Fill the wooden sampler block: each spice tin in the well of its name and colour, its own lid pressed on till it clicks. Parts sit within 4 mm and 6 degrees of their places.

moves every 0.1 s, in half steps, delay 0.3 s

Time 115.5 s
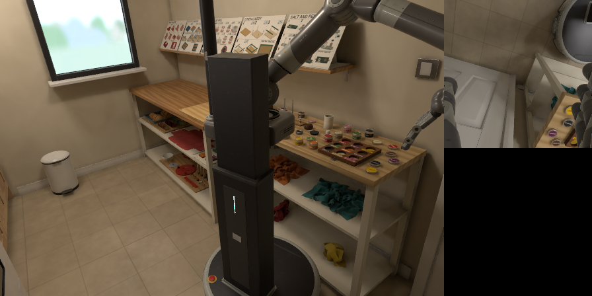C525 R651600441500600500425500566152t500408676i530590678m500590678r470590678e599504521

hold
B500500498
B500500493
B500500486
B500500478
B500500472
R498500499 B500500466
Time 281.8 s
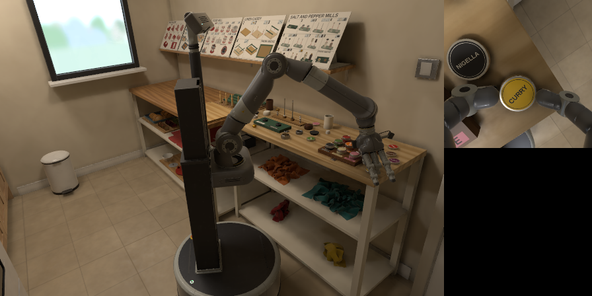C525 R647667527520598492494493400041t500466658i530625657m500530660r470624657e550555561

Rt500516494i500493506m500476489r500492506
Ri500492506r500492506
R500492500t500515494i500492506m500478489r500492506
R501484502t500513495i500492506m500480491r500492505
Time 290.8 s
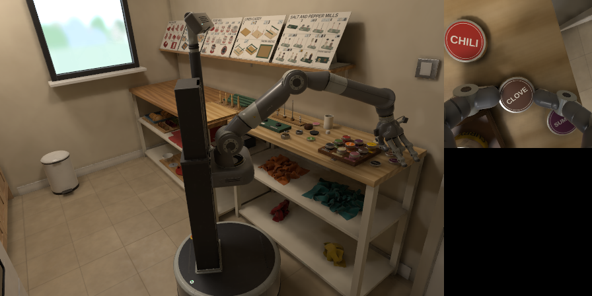C525 R686667561527596498519493402038t500467658i530615665m500528660r470615665e571575569

R489456499500506500500t500511495i500492505m500485493r500492505
R477448501500510500500t500506497i500492504m500491496r500492505
R457452503501514502500t500504498i500491504m500495498r500491504
R437460505501516502500i500496502r500500499
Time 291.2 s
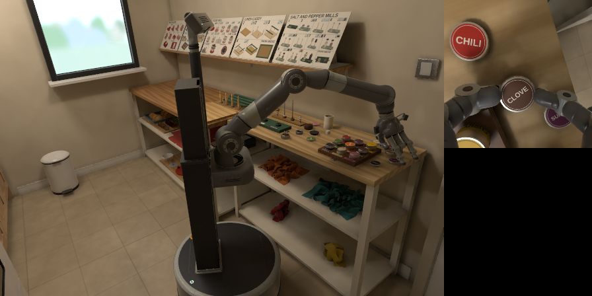C525 R685661561527596498517493402037t500468660i530605671m500529661r470606671e569573569

R422474505500518500500i500504498m500494497r500504497
R414488505500518500500t500505498i500507497m500492496
R418502504499516502500t500506498i500503499m500490496r500501500
R430508503499512502500t500507497i500498501m500488495r500497502
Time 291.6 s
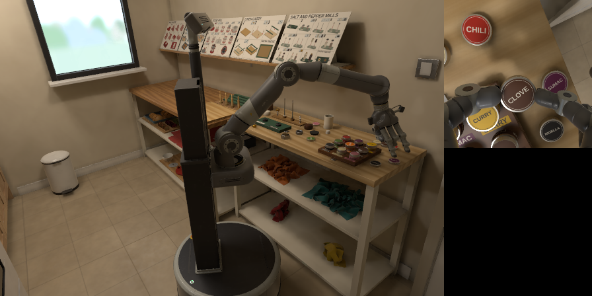C525 R674651561527596495506494400038t500469659i530597675m500529662r470599674e557561572

R447510504501510502500t500508497i500495503m500487494r500495503
R463514501i500494503m500488495
R479514500499504502500t500507497m500489495r500497501
R492506500t500505498m500492497
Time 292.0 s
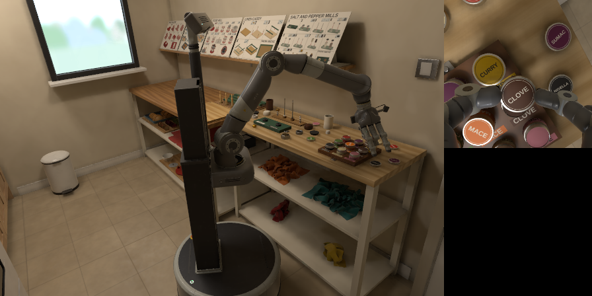C525 R657652562526596492495493400037t500468659i530601673m500529661r470601674e545553574

Ri500502499r500501499
Ri500504498r500503498
Rr500504498
R500504500t500508497i500506497m500487495r500505497
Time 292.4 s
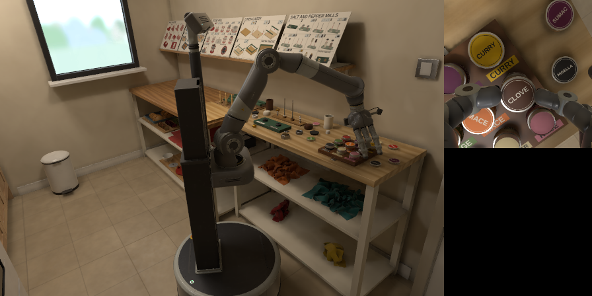C525 R653654562525596491492493401038t500468659i530596676m500529661r470597675e543552574

R502510499t500512495i500504498m500481491r500504498
R502512501t500515494i500499500m500477489r500499501
R501510502i500496502r500496502
R500510500i500495503m500477488r500494503
R499510498i500496502r500495502
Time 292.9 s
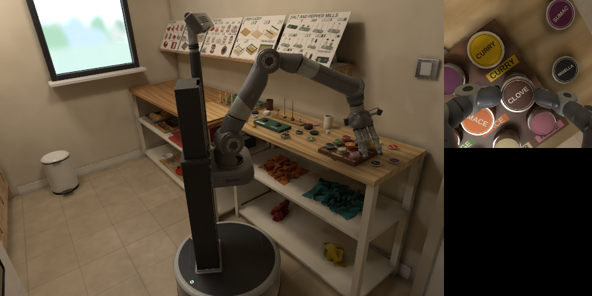C525 R653655562525596491492493401037t500468659i530602673m500529661r470602672e544552574

R500514500
R500520500
R502528499t500516493i500499500m500474487r500499501
R502536499t500518491m500470484
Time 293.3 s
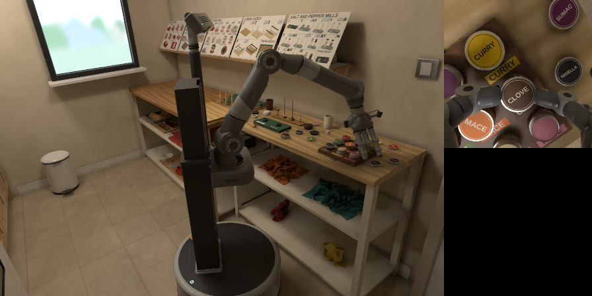C525 R653657562525596491492493401037t500469659i530597676m500529661r470597675e545553574

R504538499t500521490m500467483
R502538499t500523489m500463480
R502532499t500526488m500460478r500499500
R499522498t500528486m500457474
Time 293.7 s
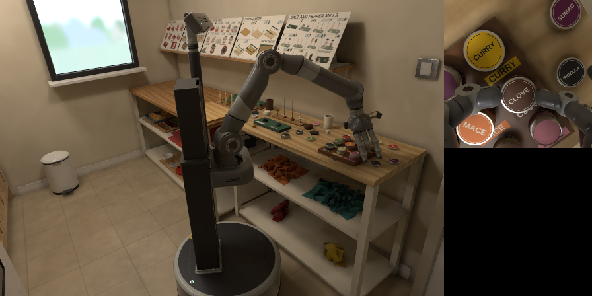C525 R653658562526596492492493401038t500469658i530595676m500531660r470596676e545553575

R499512498
R498504499i500499500
R498502499
hold
